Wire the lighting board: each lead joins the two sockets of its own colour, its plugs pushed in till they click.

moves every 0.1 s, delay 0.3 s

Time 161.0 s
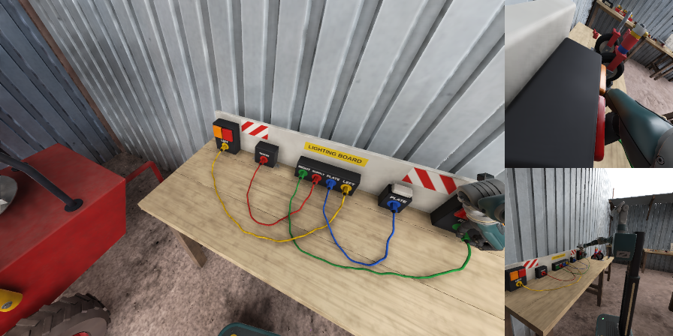C545 R674643310505599514576505436013t512533623i524561625m506562624r490543556l478542551e619565249

R494499499t508521492
R493499495
R492498490
R491498484501500499500
R490498480502500499500t503515495i498490497m499495498
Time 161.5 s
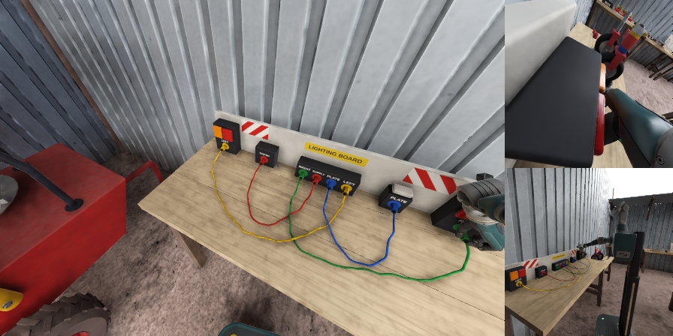C546 R673643309505599514576505436013t514533624i524561625m506561624r490543556l478542551e619565248

R488499479503500499500m499496498
R488499479504500499500t502515495
R488500479504499498500
R488500479504499498500
R489500481503500499500
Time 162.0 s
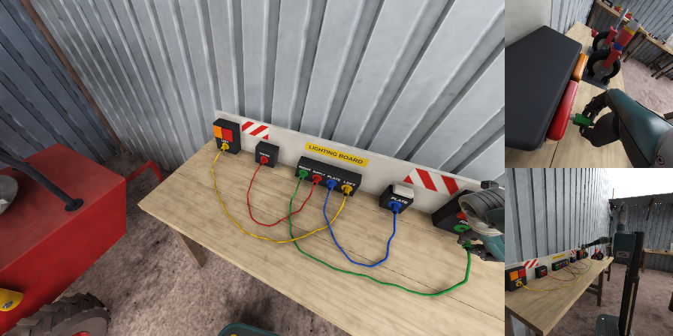C546 R669643301507598517577506436014t517532624i524562625m506560624r490543556l478542551e622562234

R491500485502500500500
R496500493501500500500
R499500499
R500500501
hold
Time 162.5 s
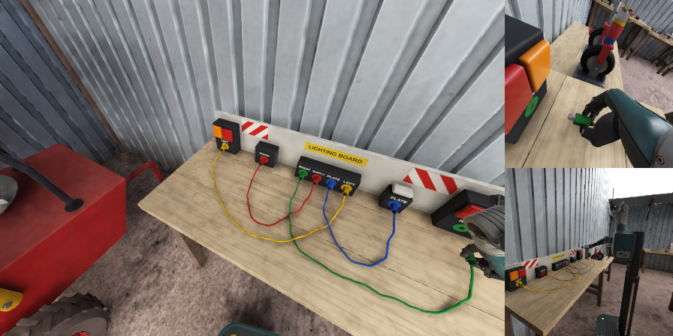C546 R664643293509597523577507437014t516532624i524562625m506560623r490543556l478542551e623561224

hold
hold
hold
R501498503
R503498507e500498511
R506499514t501515495
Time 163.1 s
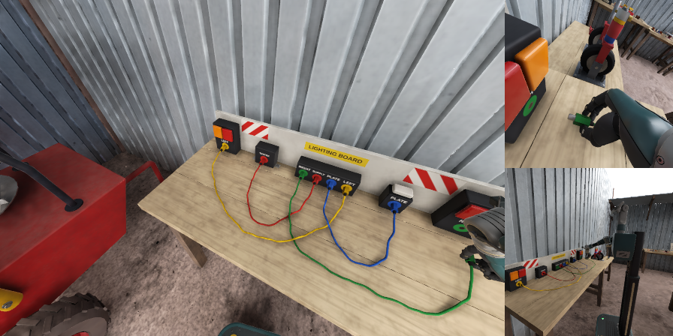C546 R664643293509597523577507437014t516532624i524562625m506560623r490543556l478542551e623561224

R509499520
R510499521
R510498520
R508498517
R507499514
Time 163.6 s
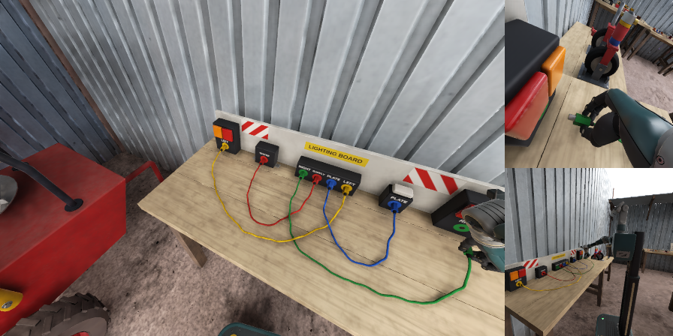C546 R668643301509597523577508437014t516532624i524562625m506561624r490543556l478542551e623561232

R505499511
R504499509
R502499506500500499500
R502499505
R502498504498499500500
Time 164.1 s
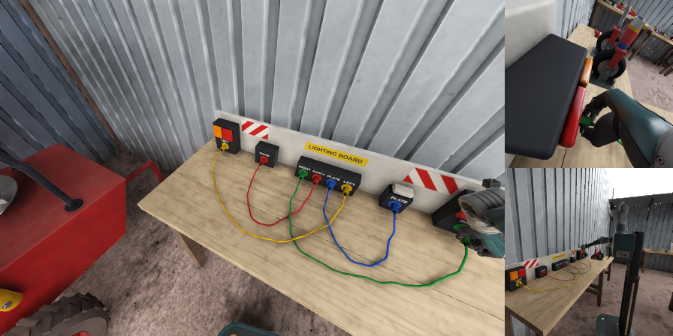C546 R673643308509597523577508437014t516532624i524562625m506561624r490543556l478542551e621563240

R502496505496498502500
R501496506495498503500t502516495i498489496m500495498
R500496506495499502500t503518494i497487496m500493498
R499497506497499501500t504520493i497486495m500492497
Rt504521492m500491496
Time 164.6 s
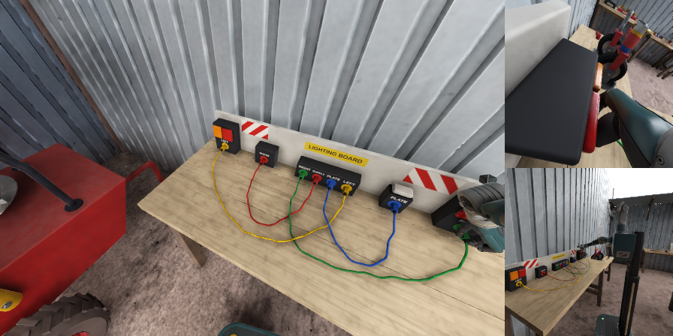C546 R674642310507598518578506438014t514533624i524562625m506561624r490543556l478542551e620563246

Rt504523492i498484494m500490496
hold
hold
R497497507
R495496510
R495496512
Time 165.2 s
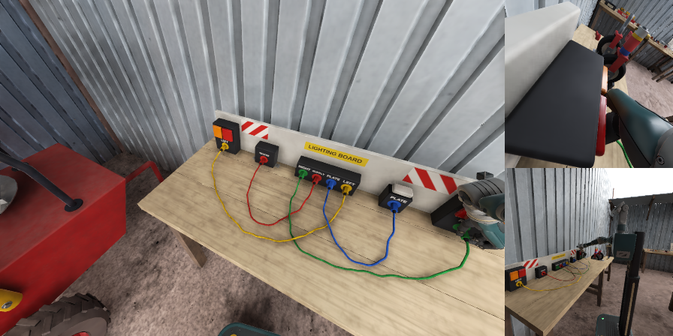C546 R674642311505599515578505438013t513533624i523562625m505561624r490543556l478542551e619564248

R496496511
R498497513
R499498515
R498498519t503522491i499485495
R497497521
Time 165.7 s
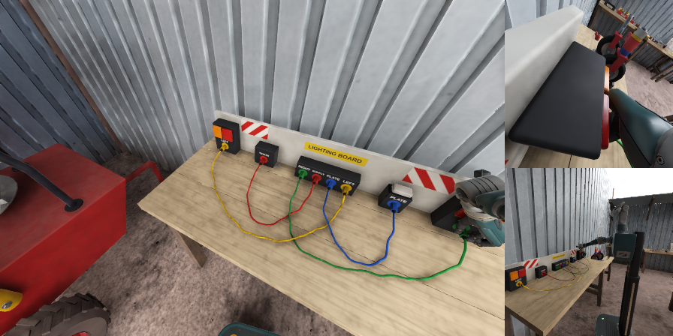C545 R674641313506599514578504437013t515534624i523563626m505561624r490543556l478542551e618564251

R498496520
R498495517
R500496516
R501497515
R500498515
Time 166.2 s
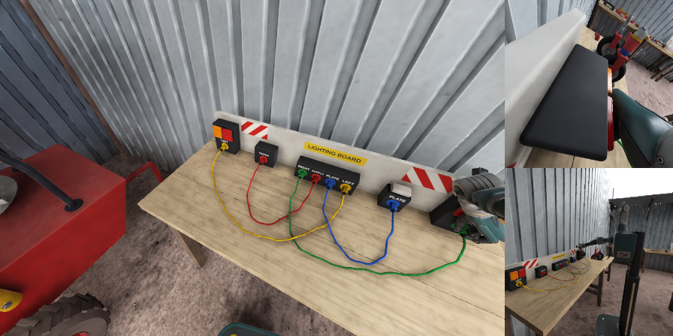C545 R674641315506599515578505437013t513535623i524564626m505562624r490543556l478542551e617565254

R499499516
R497499517
R495499517
R497499511
R499498504
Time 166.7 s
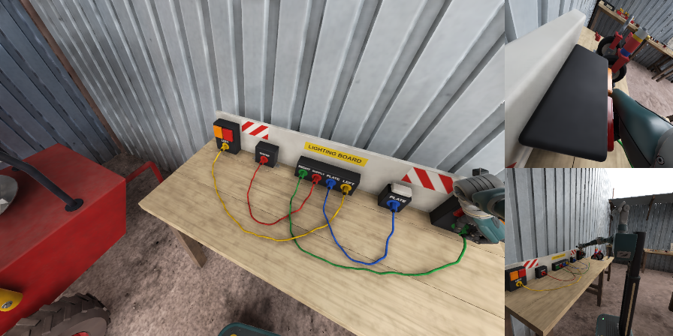C545 R675642315507599515578504437013t513535623i524564626m504563625r490543556l478542551e618565255

R499499500
R498499499
R498499500
hold
hold
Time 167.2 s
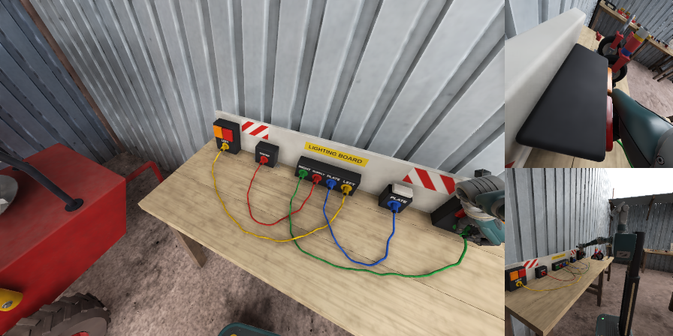C546 R675642313506599515578505438013t514535623i524563626m505562624r490543556l478542551e619564250

Rt501511496i499492498m500495498
R497498501t499500500i499500500m499500500
R497497500t500499500i500501500m500501500
R497496499t500499500i500501500m500502500
R497495498t500498500i500501500m500502500
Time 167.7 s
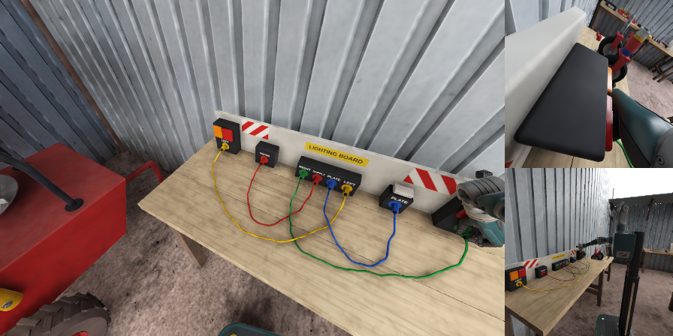C546 R674642312506599515578505438014t515534624i524564626m505562625r490543556l478542551e618564249

R497493498t500497500i500502500m500503500
R495486494t500491500i499508499m501509500r500500503l501498502
R491479488t500491501i499507499m501507501r500499504l501497503
R482475477502501496500t500493500i499504499m501504500r500498507l500498505
R473475469503502492500t500496500i500500499
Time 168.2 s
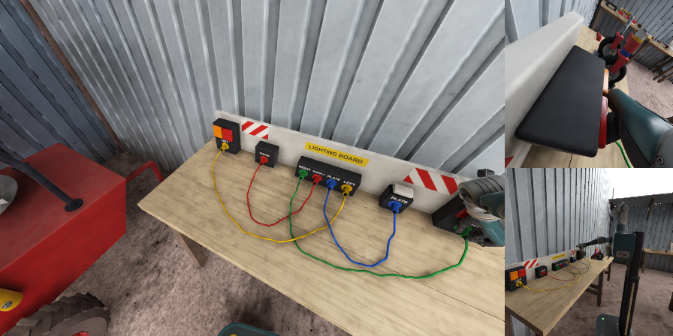C546 R673639311506599515579505438024t514529624i524569626m505568625r490543557l478541551e619562246

R466478464504503488500t501494500i500503500m500504500r499501503
R465483464505503488500r500500502l501500502
R472488470507501496500r500500502
R481492478509499505500t500498500r500499502l500500502
R490496487507499506500l500500502
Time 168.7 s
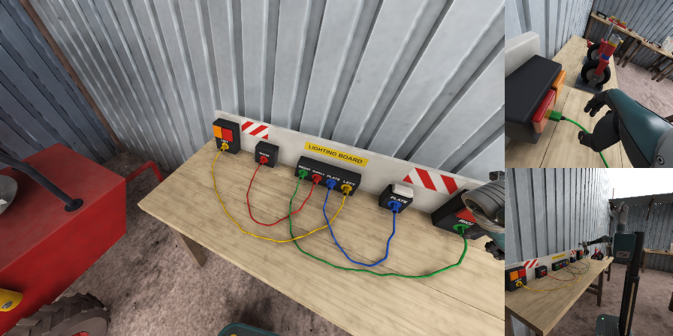C546 R661627297521596521577497436041t515519624i524575625m506575625r490542564l478539557e624558225

R495499495503499503500r500499501
hold
hold
R499499499
hold
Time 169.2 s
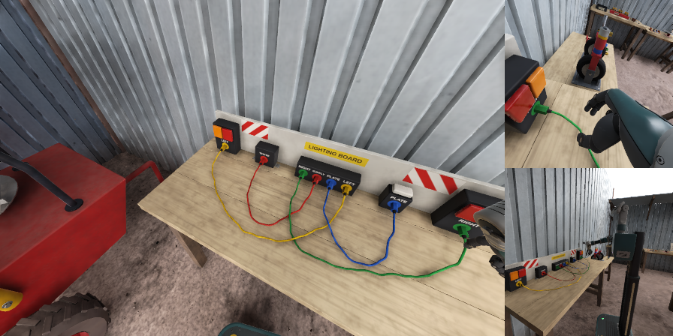C546 R656626292516594530577507437043t515517624i524576625m506576625r490540566l479539559e623557214

hold
hold
R487497503
R474496507500499499500
R460494512499499498500
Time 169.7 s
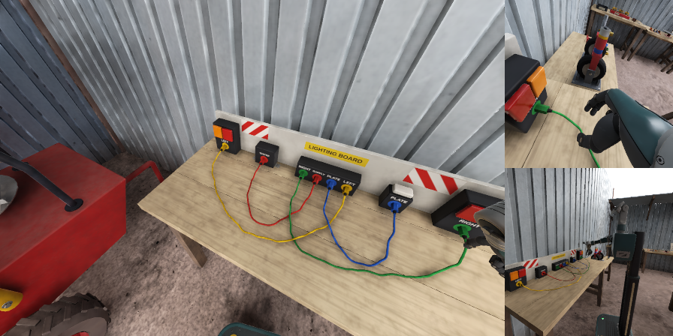C546 R656626292516594529577507437043t515517624i524576625m506576625r490540566l479539559e623557214

R450493516499498498500e501498523
R442492518498498499500e500498530
R438491519499498500500e499498535
R437491519500497501500
R437491519501496502500
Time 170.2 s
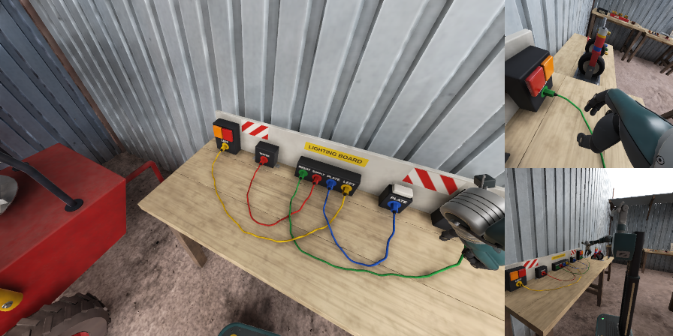C546 R635623299517594529579504439044t515517624i524576625m506576625r490540566l479539559e624557223

R437491518502496503500
R438491519502496503500
R438491519503495504500
R438492518504495505500e486493541
R442492517506495505500
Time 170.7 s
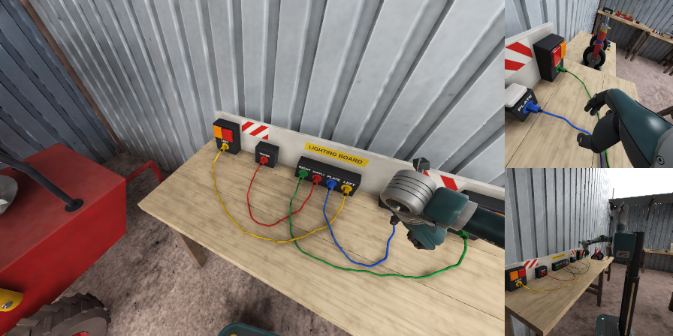C546 R603619310513594532583508444044t515517624i524576625m506576625r490540566l479539559e621558244

R448492515506495505500
R459495511505496504500
R470496508503498503500
R484498504
hold
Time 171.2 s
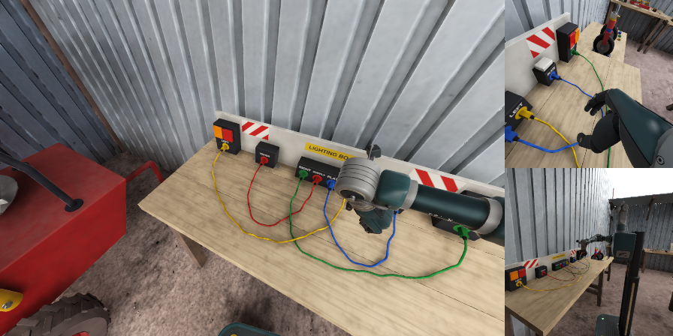C546 R575615319503591541586519453044t515517624i524576625m506576625r490540566l479539559e613556262

R499499499
R499499499501499500500
Re497474503
hold
Re497475504
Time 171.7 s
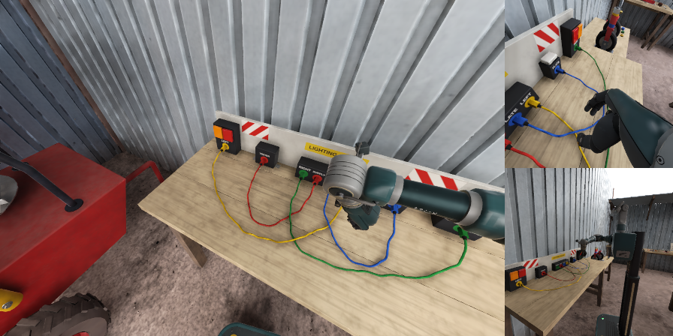C546 R571615320501591542586521454044t515517624i524576625m506576625r490540566l479539559e612557265

Re497475504
hold
hold
hold
hold
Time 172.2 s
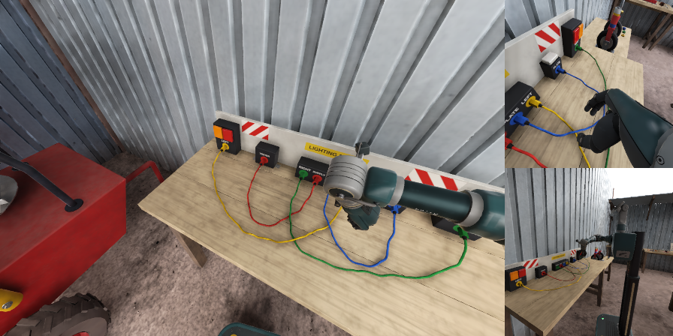C546 R571615320501591543586521454044t515517624i524576625m506576625r490540566l479539559e612557265

hold
hold
hold
hold
hold
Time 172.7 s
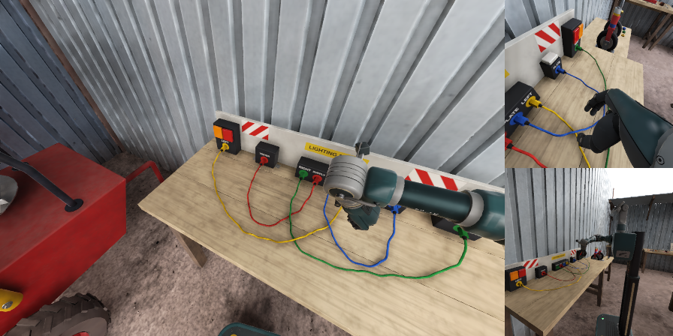C546 R571615320501591543586521454044t515517624i524576625m506576625r490540566l479539559e612557265

done
